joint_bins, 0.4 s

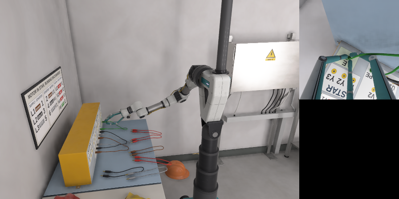R joints 2 50 -19 85 5 -10 -42, 683 -510 907, 92 1 -39, -1 100 0, 13, tips 0 -12 200, 13 0 200, -9 9 200. Torso joints 464. Base. Camera 477 1030 1675, -10 -93 -36, -99 11 -3

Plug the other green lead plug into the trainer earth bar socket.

123 124 134 128 124 131 127 44 128 123 127 130 134 127 123 130 127 128 128 128 128
